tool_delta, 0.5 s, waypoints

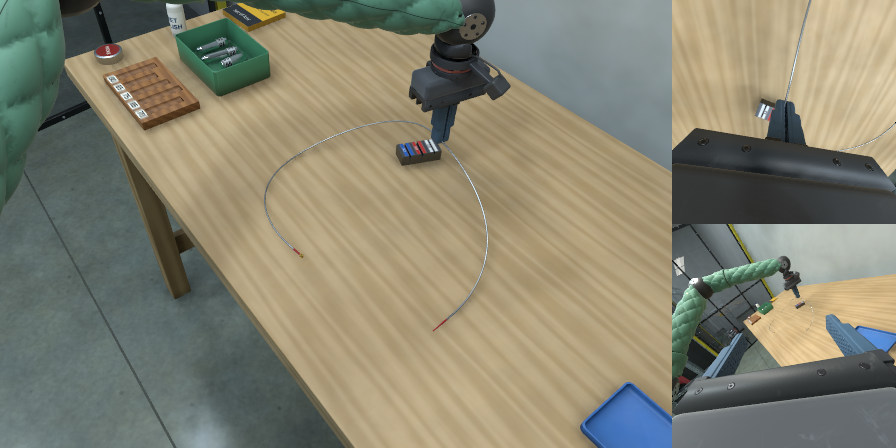R 211 407 64, -11 7 99, 96 27 9, 110. L 173 589 736, 0 100 -1, -90 0 -43, 1. Camera 692, 0 74 67, 100 0 0

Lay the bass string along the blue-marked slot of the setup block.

R500500500500500500500 L397506529500500501499
